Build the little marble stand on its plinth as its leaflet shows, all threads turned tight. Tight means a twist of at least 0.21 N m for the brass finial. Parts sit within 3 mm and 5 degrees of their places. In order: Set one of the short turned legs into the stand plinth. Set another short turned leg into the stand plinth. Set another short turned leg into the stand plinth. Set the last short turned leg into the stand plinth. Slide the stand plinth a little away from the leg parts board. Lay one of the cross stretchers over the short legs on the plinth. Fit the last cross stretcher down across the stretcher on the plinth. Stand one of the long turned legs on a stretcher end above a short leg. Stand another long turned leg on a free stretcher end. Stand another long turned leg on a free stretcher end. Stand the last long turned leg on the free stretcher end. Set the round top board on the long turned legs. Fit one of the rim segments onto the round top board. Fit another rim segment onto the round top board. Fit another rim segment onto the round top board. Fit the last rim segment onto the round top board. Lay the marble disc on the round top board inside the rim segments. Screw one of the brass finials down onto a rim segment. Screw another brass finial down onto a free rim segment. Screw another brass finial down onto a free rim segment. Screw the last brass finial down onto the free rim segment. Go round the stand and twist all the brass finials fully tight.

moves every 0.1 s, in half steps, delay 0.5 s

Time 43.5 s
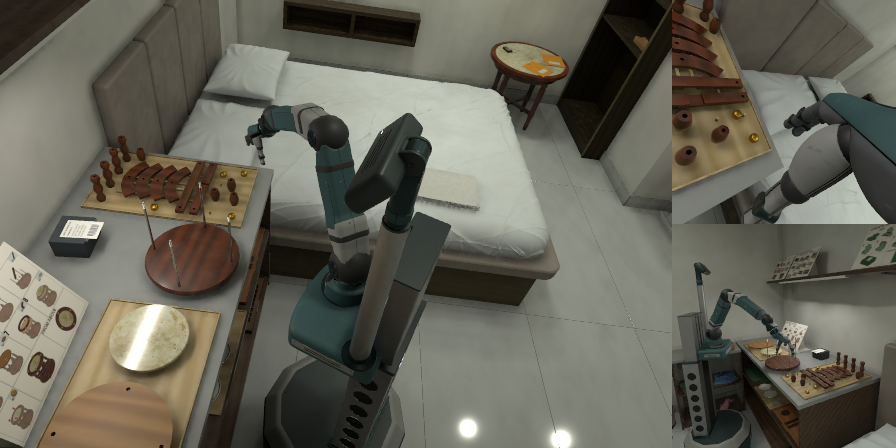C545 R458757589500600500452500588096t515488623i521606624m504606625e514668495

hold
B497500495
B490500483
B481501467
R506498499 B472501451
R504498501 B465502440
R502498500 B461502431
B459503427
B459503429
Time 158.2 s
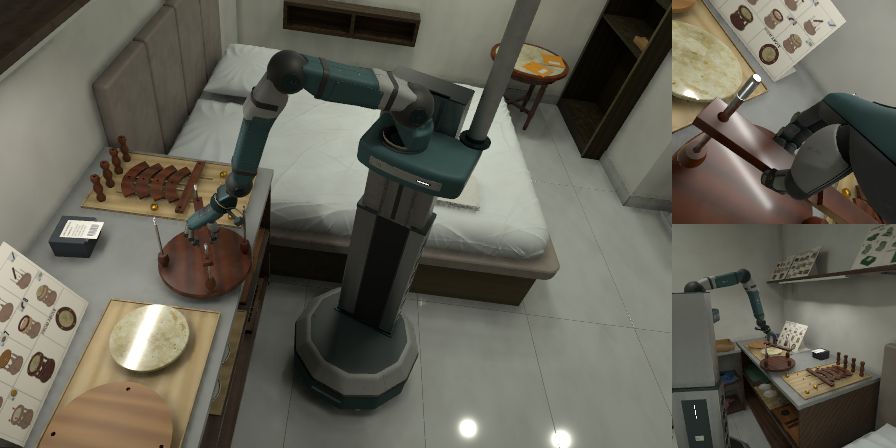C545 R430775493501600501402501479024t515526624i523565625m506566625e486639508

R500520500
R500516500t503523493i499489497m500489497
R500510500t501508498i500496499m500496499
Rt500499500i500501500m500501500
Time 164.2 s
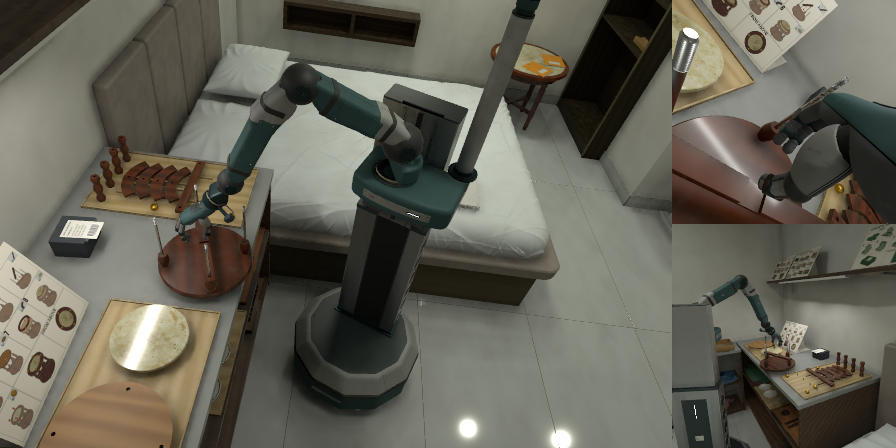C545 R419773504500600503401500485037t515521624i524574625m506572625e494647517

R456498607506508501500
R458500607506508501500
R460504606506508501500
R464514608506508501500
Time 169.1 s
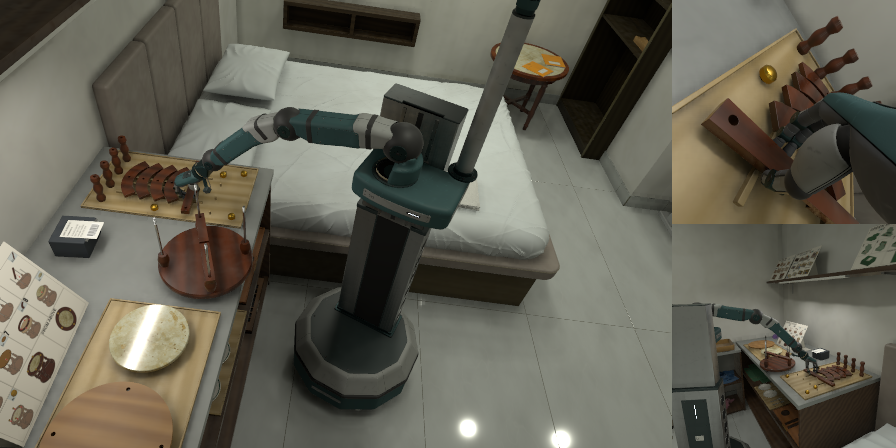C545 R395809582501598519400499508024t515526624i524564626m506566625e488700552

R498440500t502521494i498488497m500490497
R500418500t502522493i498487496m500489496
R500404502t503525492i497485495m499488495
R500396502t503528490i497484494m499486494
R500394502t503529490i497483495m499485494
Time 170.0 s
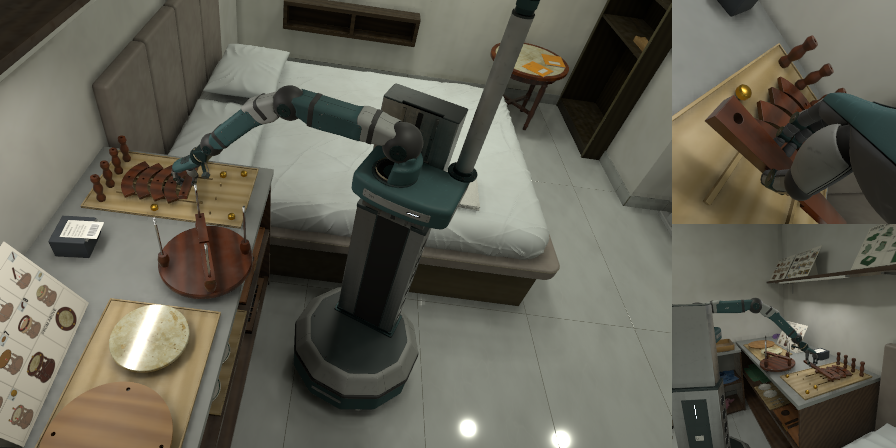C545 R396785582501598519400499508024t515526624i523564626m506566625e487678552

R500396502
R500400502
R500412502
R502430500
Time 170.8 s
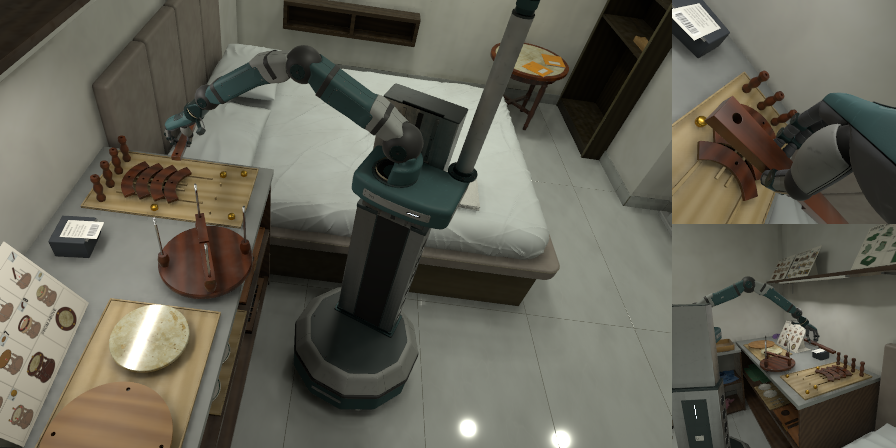C545 R396745582501598519400500508024t515526624i523564626m506566625e496649549

hold
hold
B503500505
B513500518
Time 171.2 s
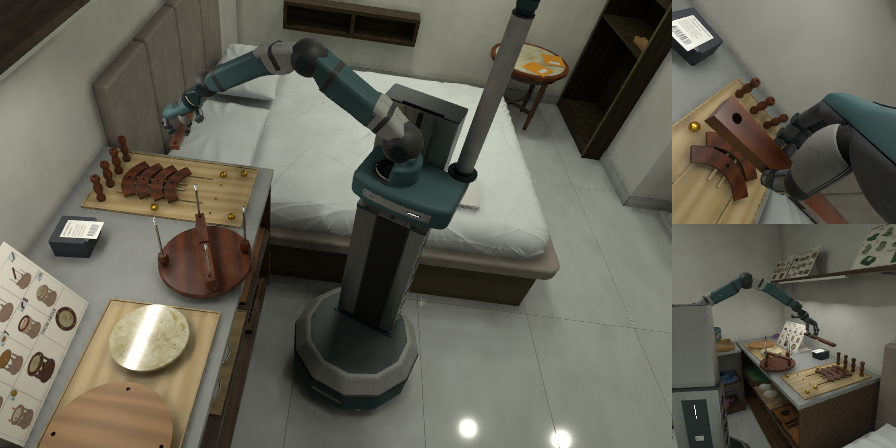C545 R396738582502598519400500508024t515526624i523564626m506566625e498645548

R500500498 B527501536
R497500492 B540502552
R497500490 B547503561
B549503563
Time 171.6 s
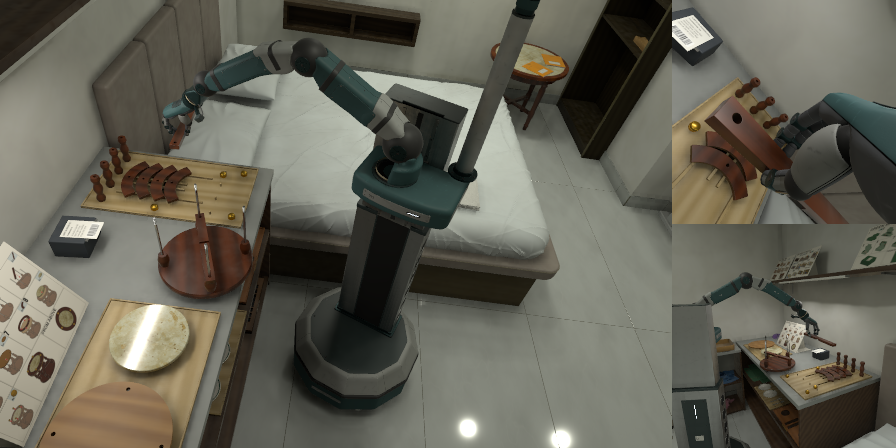C545 R395738580501598519400500507024t515526624i523564626m506566625e498645547

B545502558
B536502546
B523501530
R503498506 B511500511
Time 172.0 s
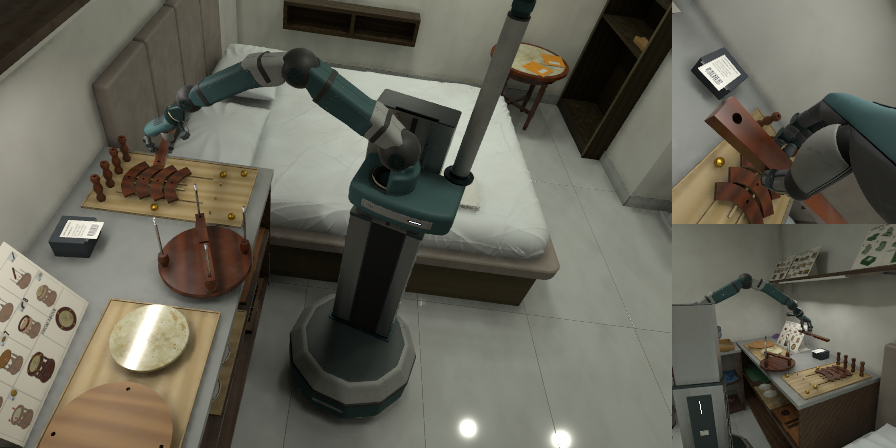C545 R385738542499598519400500494024t515526624i523564626m506566625e491645523

R502498512 B510500493
B520500481
B534499471
R499502490 B546499461
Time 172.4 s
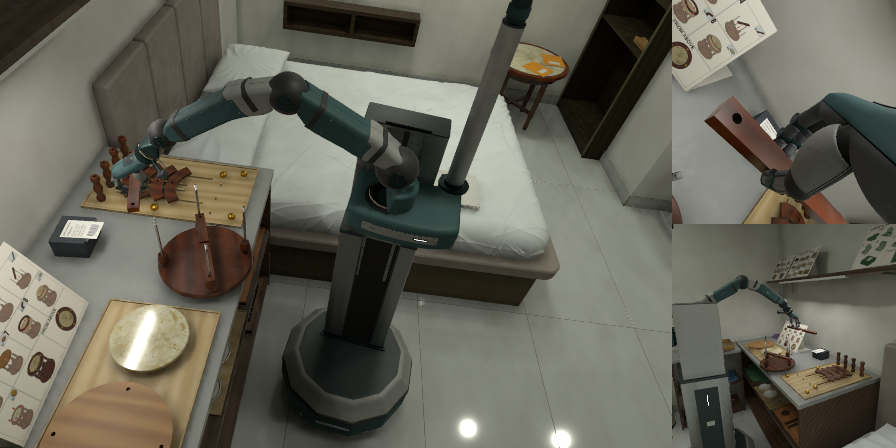C545 R380738502496598519402500480024t515526624i523564626m506566625e488645498

B555498454
B562497448
B565497445
B566497446
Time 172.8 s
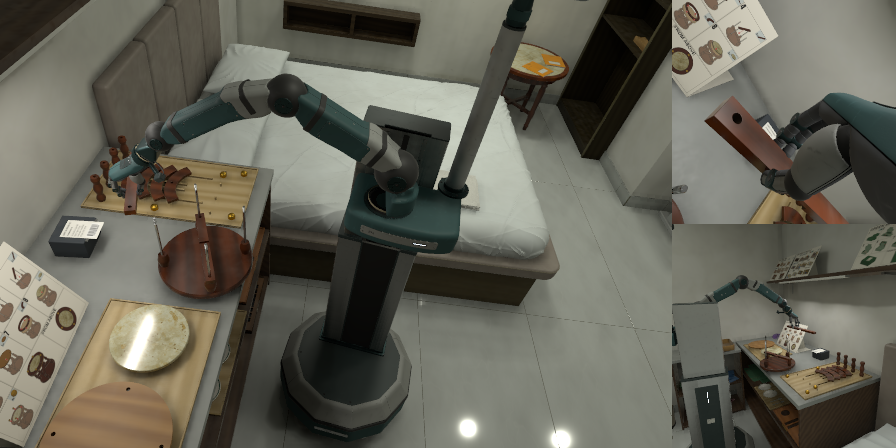C545 R378738504497598519401500485024t515526624i523564626m506566625e486645494

B563497449
B556497453
B547498461
B536499471
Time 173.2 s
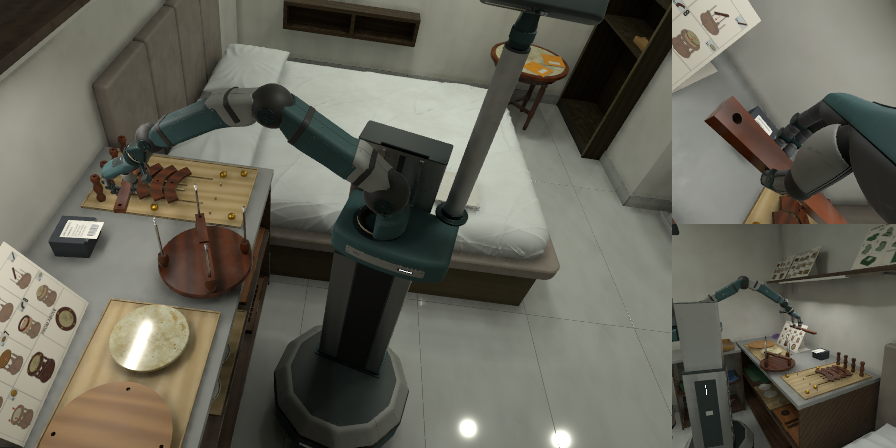C545 R373738507500598519400500499024t515526624i523564626m506566625e478645481

B524499482
R502498502 B511500492
R502498502
hold
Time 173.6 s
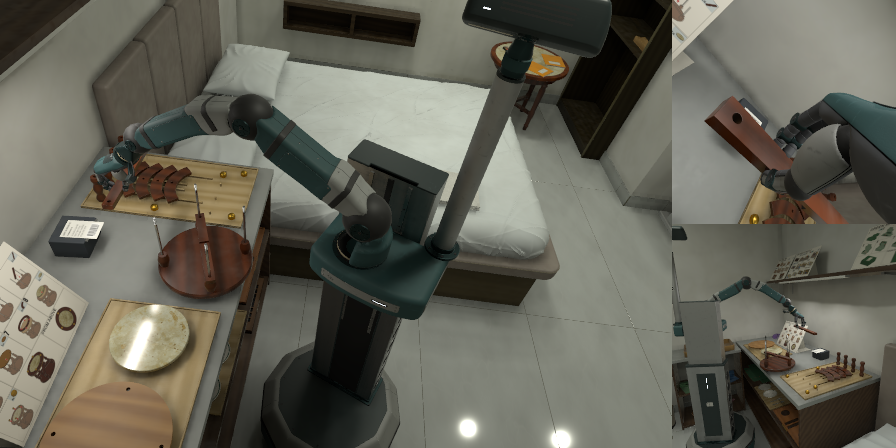C545 R367738510503598519401500513024t515526624i523564626m506566625e468645471

hold
hold
hold
hold
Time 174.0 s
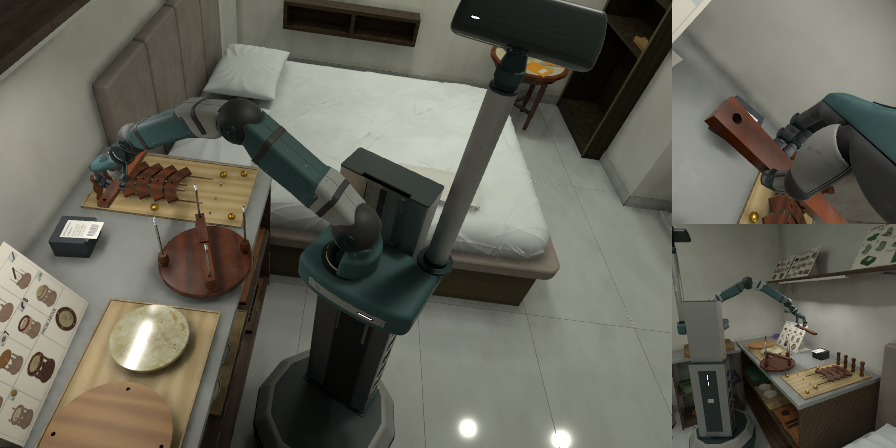C545 R366738510503598519401500516024t515526624i523564626m506566625e466645468

R506496499498502502500
R510490499496506503500
R520480499493514507500
R530472498489520510500
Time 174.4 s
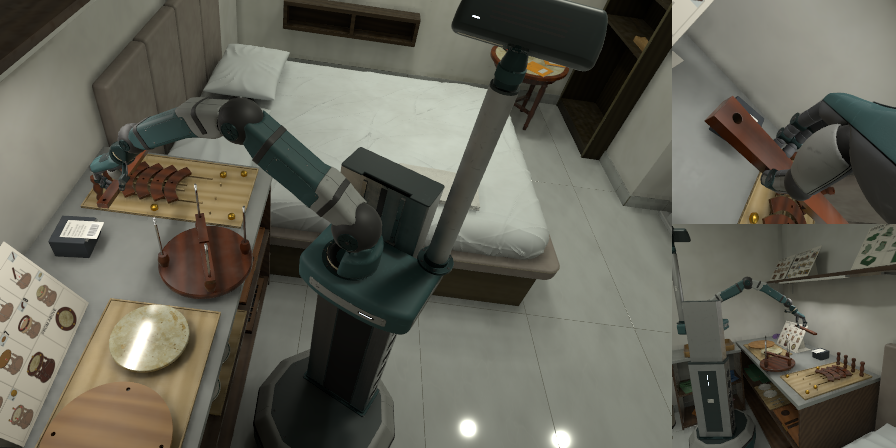C545 R366738510503598519401500516024t515526624i523564626m506566625e466645468

R540466497485524512500
R546460496484528514500
R550458497482530517500
R552458497482532517500
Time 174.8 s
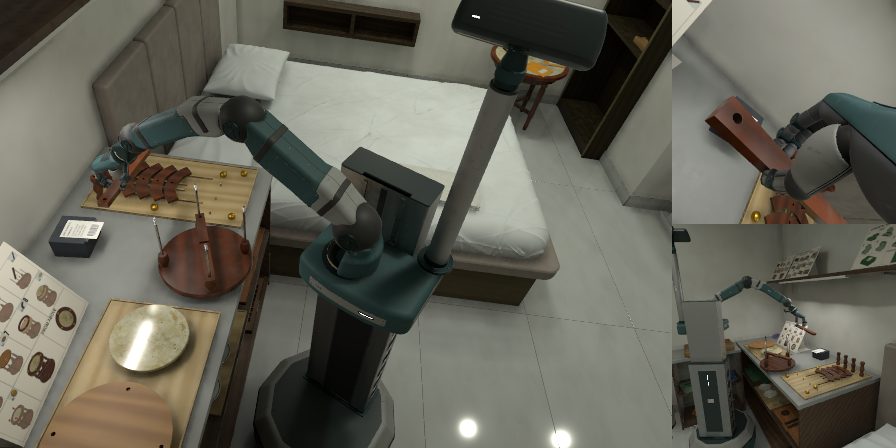C545 R368736510502599516402498521024t515526624i523564626m506566625e467642467

R552458497482530515500t502529490i498483494
R550458497482530515500
R550462497480530517500
R552464495480530517500
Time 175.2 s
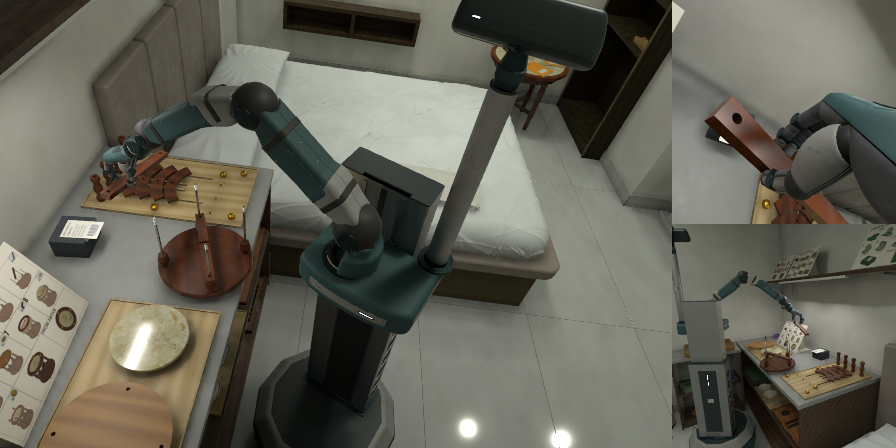C545 R377728508493600505409492540024t515526624i523564626m506566625e476631465

R556468494480530517500
R557474492480530517500
R559482492480528517500
R561488490482528517500
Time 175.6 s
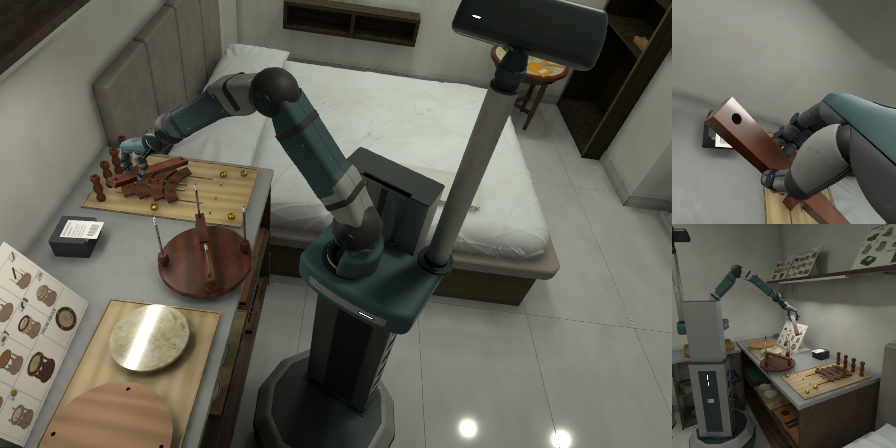C545 R386720507481598494421488561024t514526624i523564626m506566625e486622462

R567498487480528519500
R571510484480528519500
R576524484480528519500
R578536481480528519500
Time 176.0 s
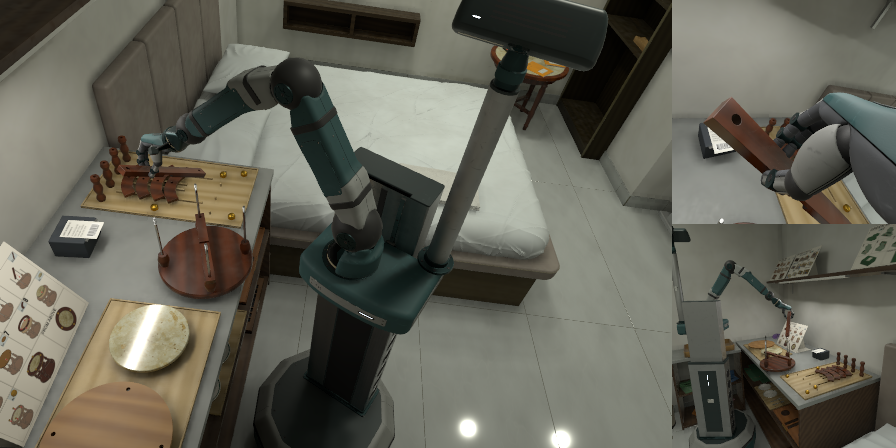C545 R398714505466593486438489578024t514526624i523564626m506566625e496615459

R574544480484524516500
R564546481485520512500
R546536486491514507500
R527524492495508505500
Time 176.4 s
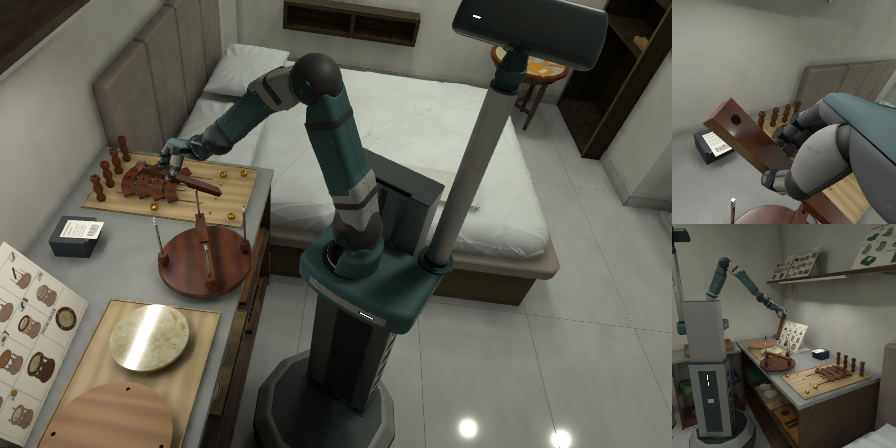C545 R412716501450585482456493590024t514526624i523564626m506566625e504610455

R514510496498504502500
hold
R500500500
hold
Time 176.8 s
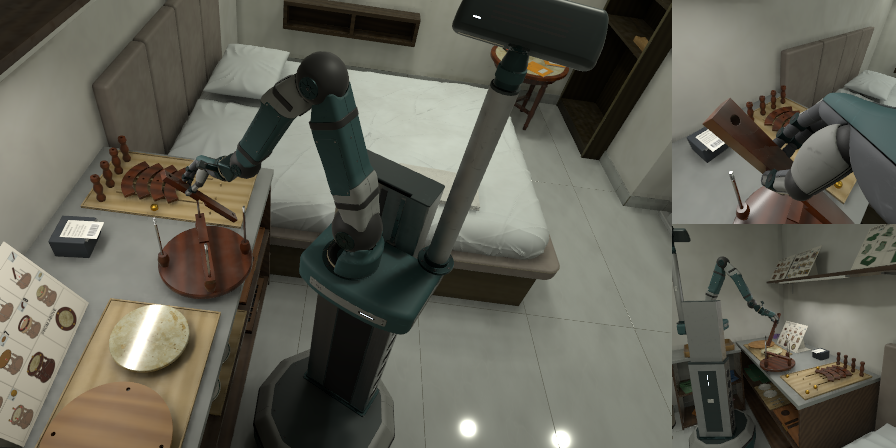C545 R424724497439577482470499595024t514526624i523564626m506566625e505610456

R500498500
R502490502
R503478504500502500500
R505458509
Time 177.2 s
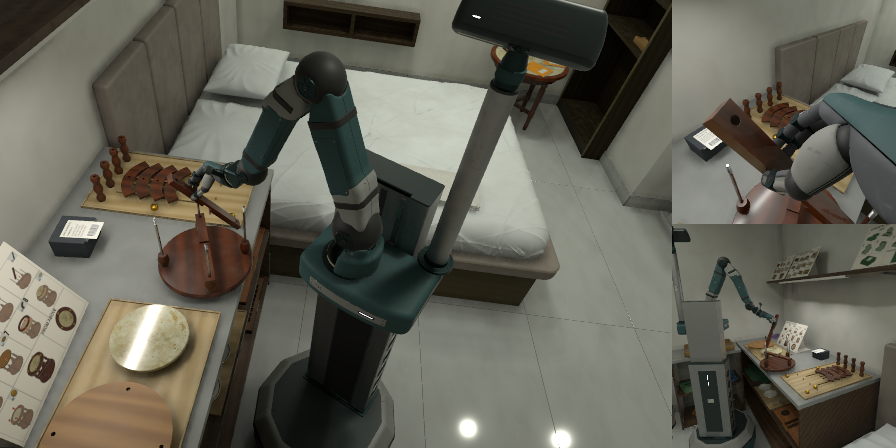C545 R426725497438576482472500596024t514526624i523564626m506566625e505610456

R508440515500504500500
R516424530500508500500
R524424545500512500500
R532462558502514500500
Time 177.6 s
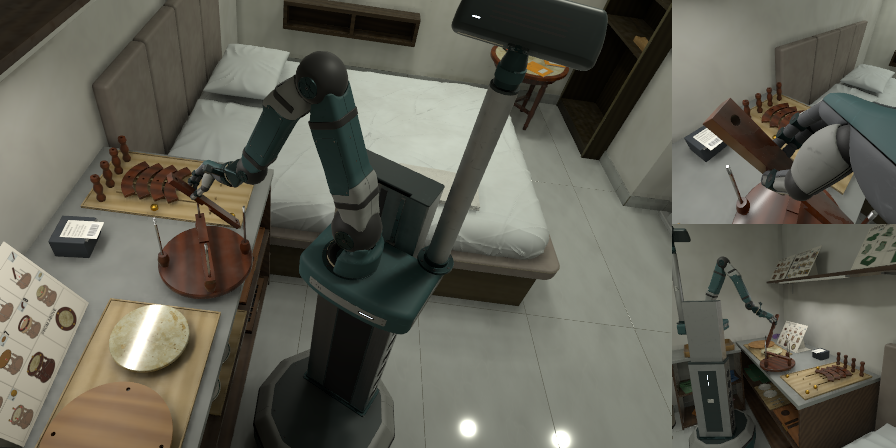C545 R426723497438576482472500596024t514526624i523564626m506566625e507609455

R535510564502516498500
R525544549500512498500
R510554527500506500500
R495556507
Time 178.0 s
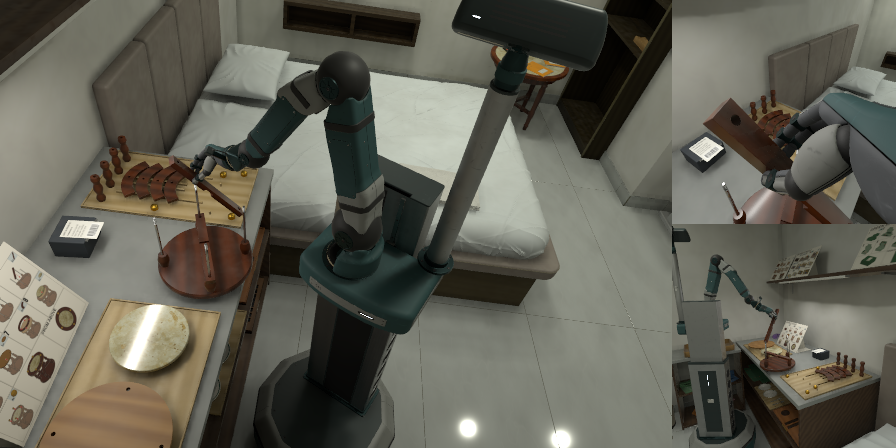C545 R430708505436576486479500598024t514526624i523564626m506566625e518605449

R483552496502496500500
R470546490502494500500
R462542487500492500500
R459540483500492500500t504526491i498485495m500487494
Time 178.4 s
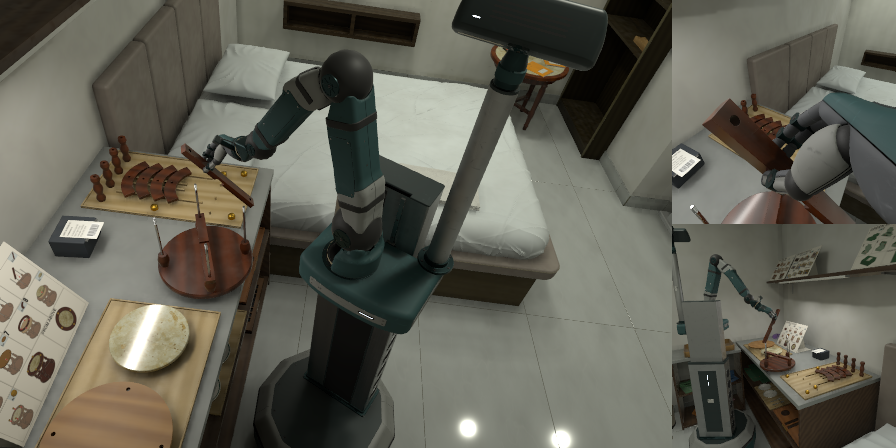C545 R433715513436576491485500599024t514526624i523564626m506566625e514607454

R461540483500492500500t504522494i499487496m500488495
R463542483500492500500t504525492i498486495m500487494
R467544482500494500500t504528491i498485495m499486494
R472548484500494500500t504530489i497484494
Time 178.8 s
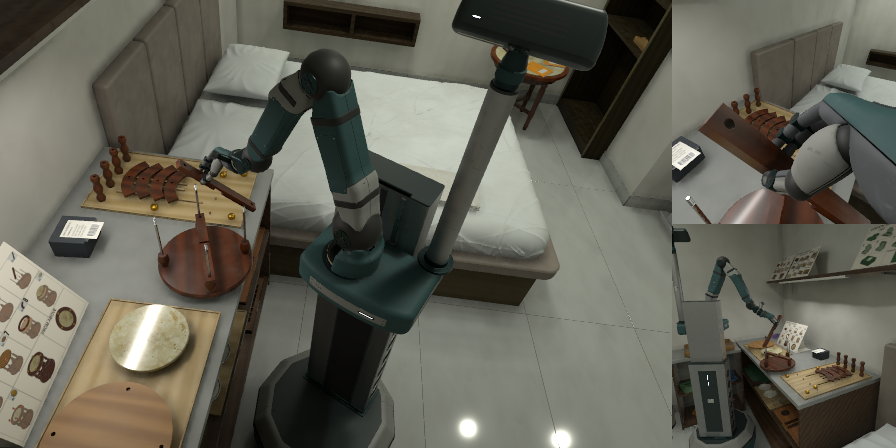C545 R428725511437576488481499598024t514526624i523564626m506566626e505612461

R476548485500494500500
R480544489
R487540492500498500500
R491538495500498502500
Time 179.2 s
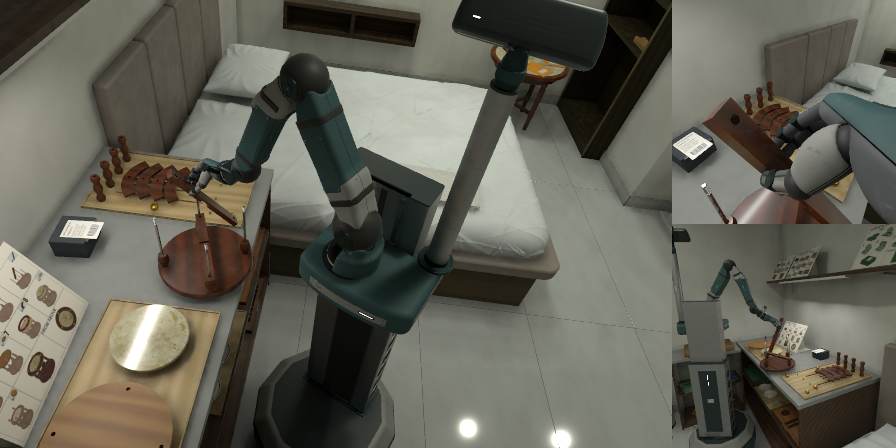C545 R420734507437577485476500597024t515525624i524564626m507565625e495617465

R495538495
R495532497
R496524499
R498514500
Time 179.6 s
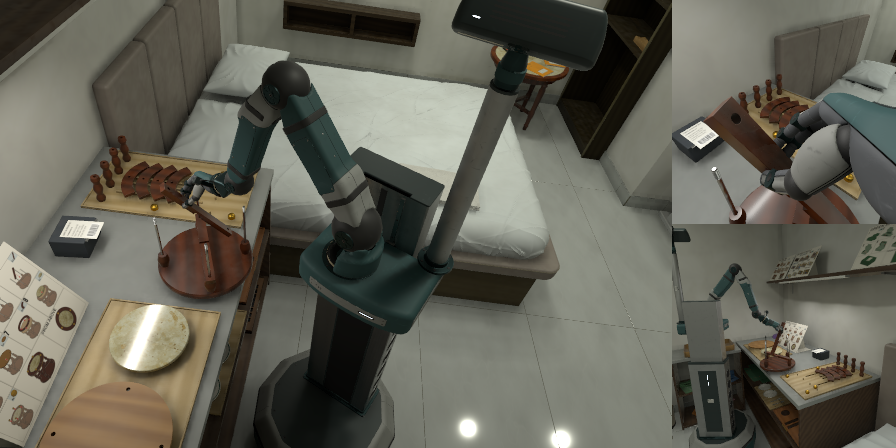C545 R416743505438576483473500596024t515526624i523564626m506565625e487624469

hold
hold
hold
R506492497t502529490
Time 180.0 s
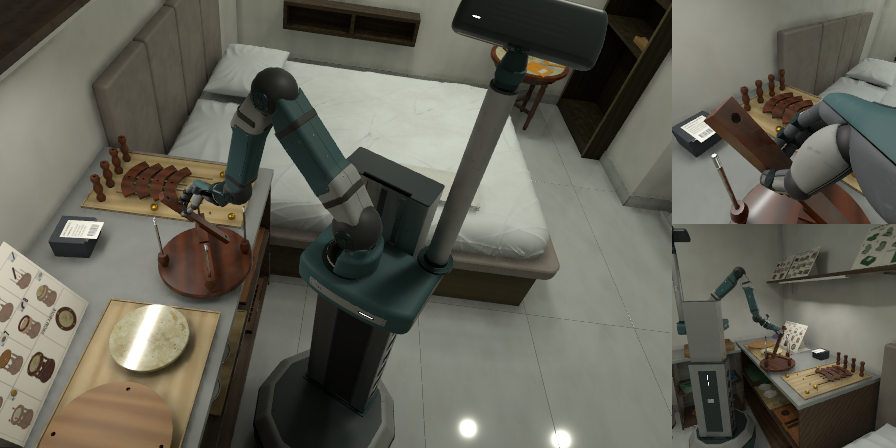C545 R415750504437576482472500596024t515526624i523564626m506565625e482629472

R509482495
R519466493
R529452490
R538436485500502500500
R544424480
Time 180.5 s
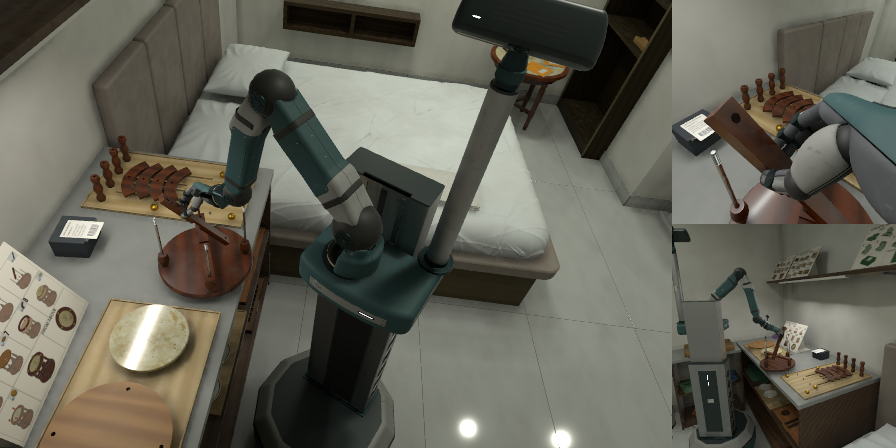C545 R415751504437576482472500596024t515526624i523564626m506565625e482629472

R548416479500504502500
R550412481498504502500
R551412487498506502500
R550414497498508502500
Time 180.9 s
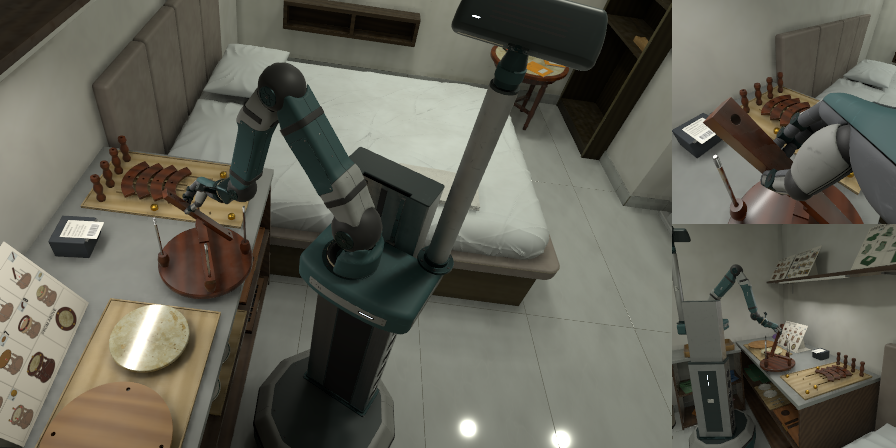C545 R421741502437576483473499596024t515526624i523564626m506565625e490621467

R545422520499514506500
R538434543499520508500
R524458557497520508500
R512480559499518506500
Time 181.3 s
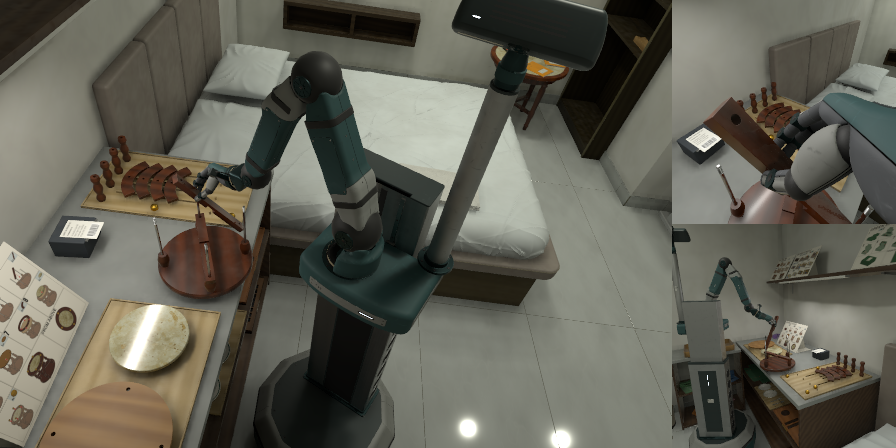C545 R432721499435575485477499597024t515526624i523564626m506565625e509609455

R504494548501512504500
R502498532500508502500
hold
R503500506
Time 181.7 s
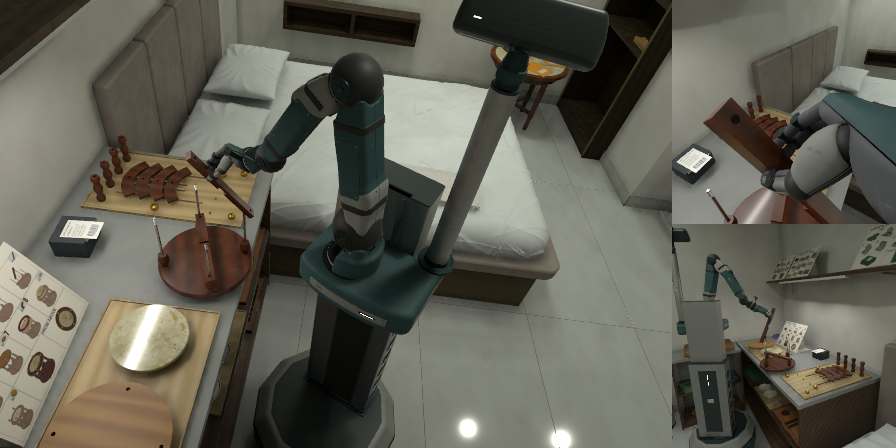C545 R439710506430571492488500599024t515526624i523564626m506565625e522605448

hold
hold
R496504503500500498500
R492510503497500494500
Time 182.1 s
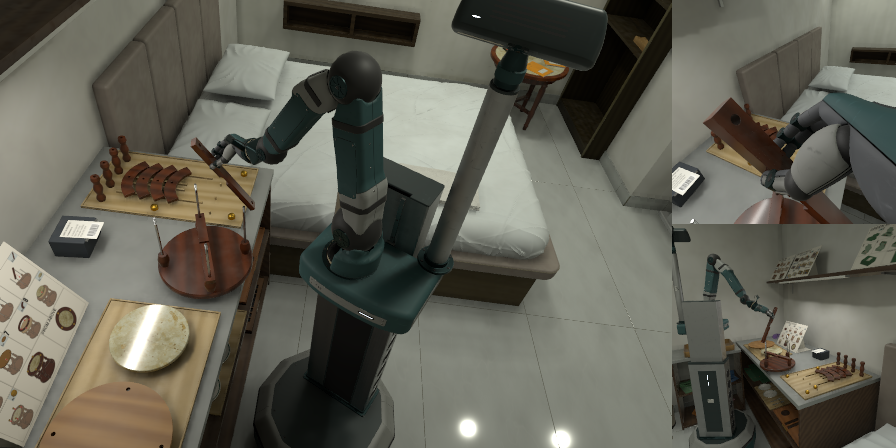C545 R439709513428569495494500600024t515526624i523564626m506565625e520605450

R486520504493498491500
R482530504490498489500
R482538502493496491500
R482540498
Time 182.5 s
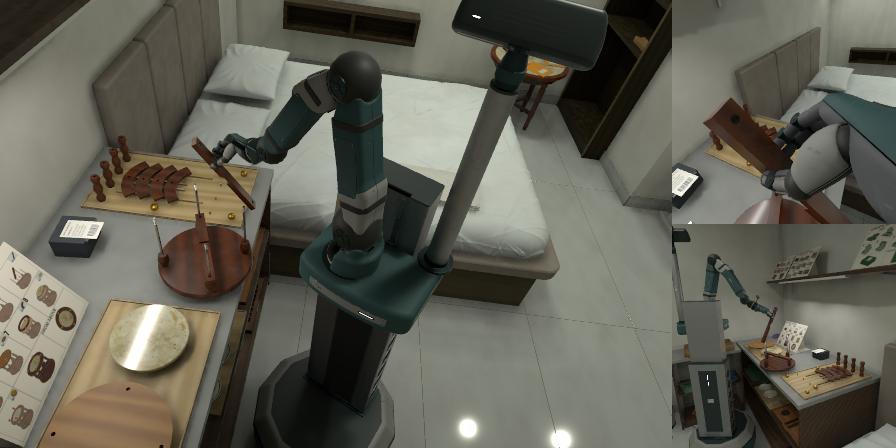C545 R439709513428570496494500600024t515526624i523564626m506565625e520605450

R475536493500494498500
R468532490500494500500
R464530489500492500500
R466532486500492500500
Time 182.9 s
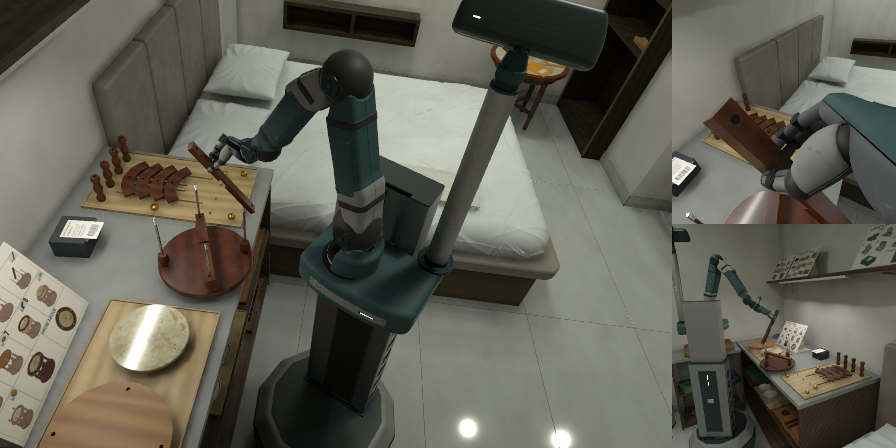C545 R436715514433574491492506600024t515526624i523564626m506565625e515607454

R466532484500492502500t503527491i499486495m500488495
R468532484500494502500t502521494i500489496m500491496
R468534484500494502500
R470534486500494502500
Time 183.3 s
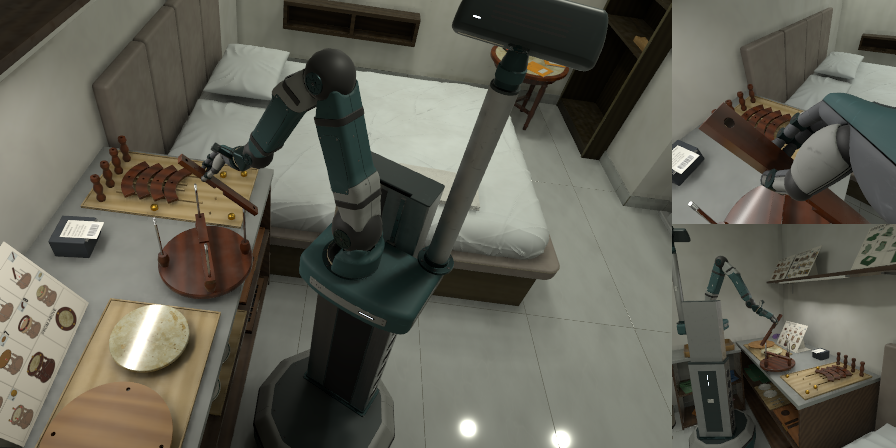C545 R430723512435575487488506599024t515525624i523564626m506565625e507610459

R476530487t502522494i498489497m499491497
R485520490500496500500
R491510495
hold
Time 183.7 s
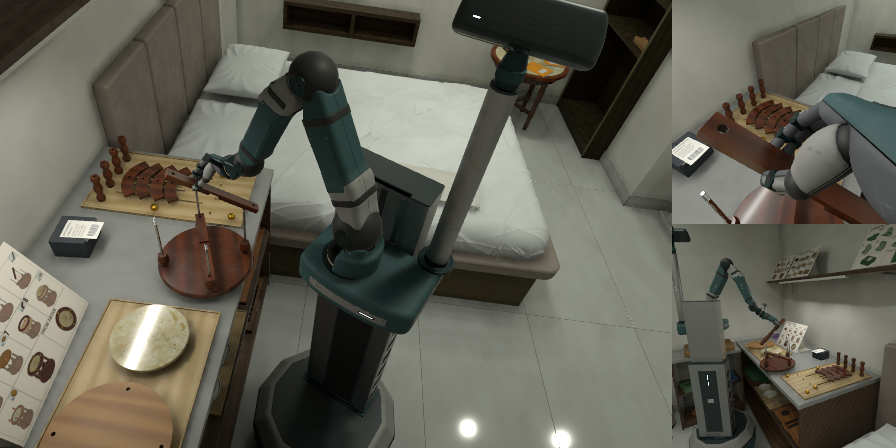C545 R423730509435574484483506598024t515525624i524564626m507565624e499614463

hold
R500498498
R500500498
R495506497499500504500
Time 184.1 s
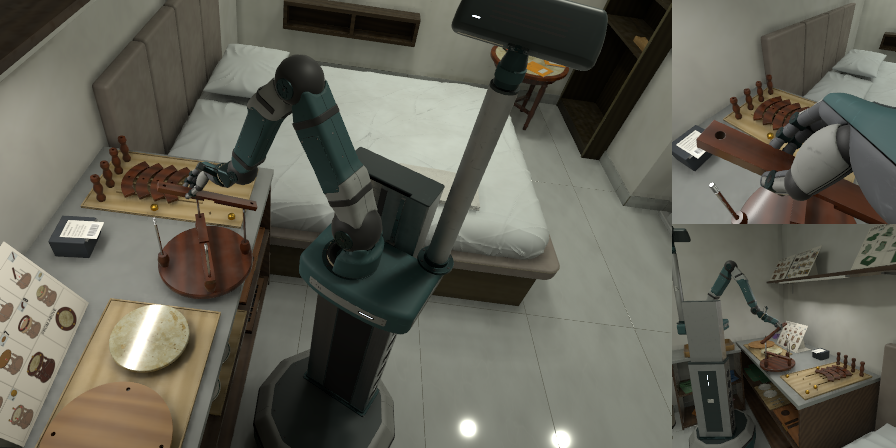C545 R420734507436575483480506598024t514525624i524564626m506565624e495617465

R491516493501500506500
R487528492501500508500
R485538490501500508500
R486540490501500508500t504523493m500492498
R489538491501498506500
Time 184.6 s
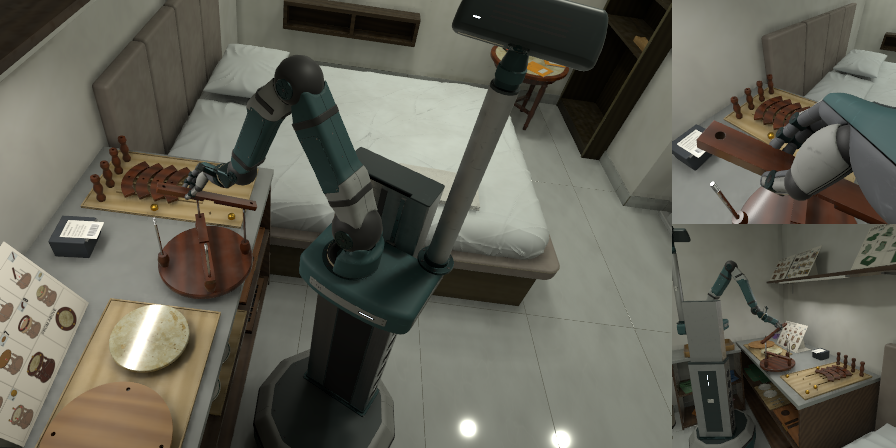C545 R419735507435574483480506598024t514525624i524564626m506565624e494618466

R491536495
R494536497
R495532497
R497524496
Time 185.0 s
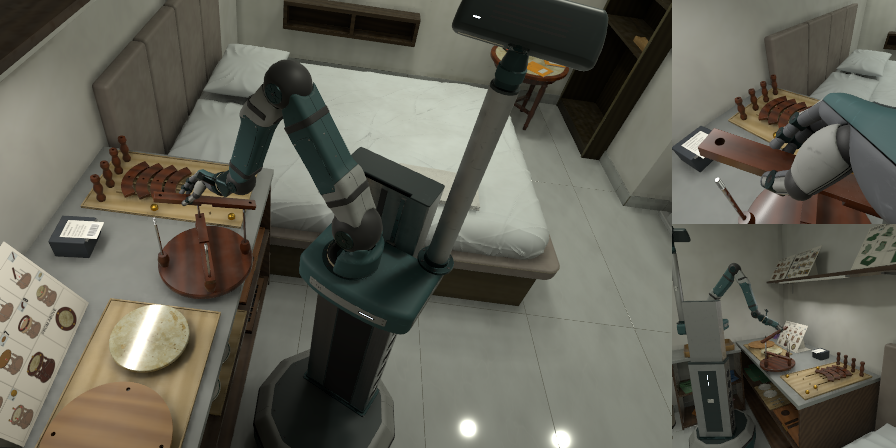C545 R416741505431571483479504598024t514525624i524564626m506565624e487623469

hold
R500504498
hold
R500500500500500500500
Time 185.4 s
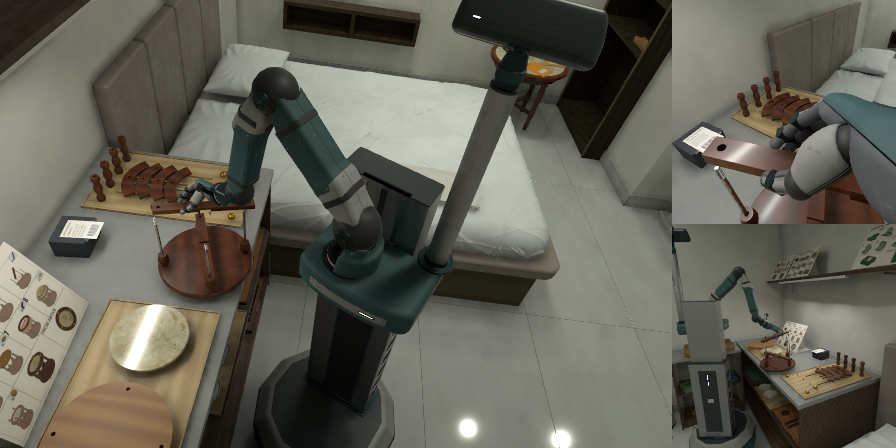C545 R415749504431570482479503598024t515525624i524564626m507565624e482629472

R498498500
R496496499
R493496495500498502500
R493498493
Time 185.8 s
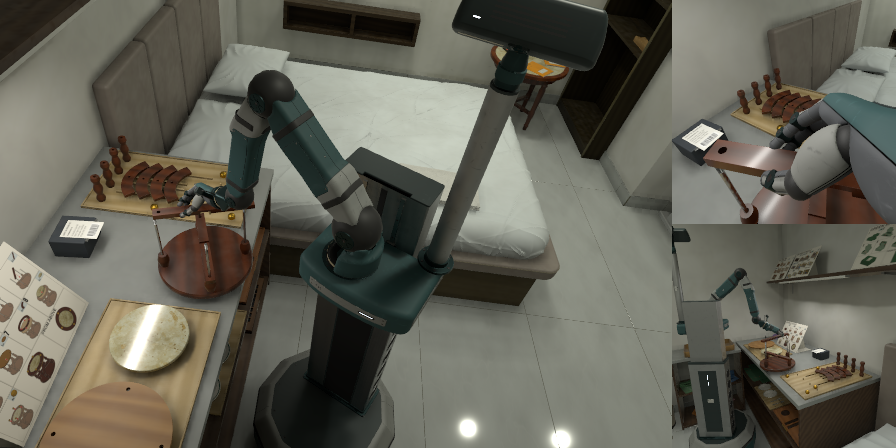C545 R415751504431570482478504598024t515525624i524564626m507566625e481631472

R493500495
R491500495
R491500495500498502500
R493500493
R493500495t505522494i498487496
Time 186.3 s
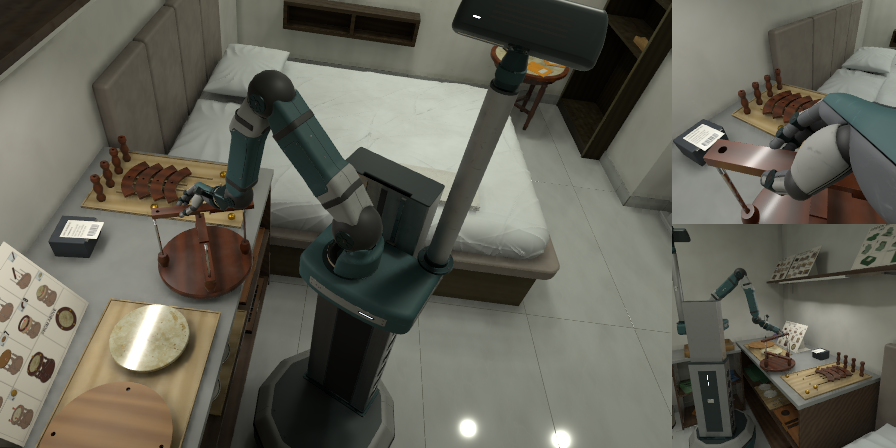C545 R414750504431570482478503597024t515525624i524564626m507565625e480630472

R495502497500498500500
R498504498
R498506498t504524493m499491497
R498508498t505527491i497485495m499489496
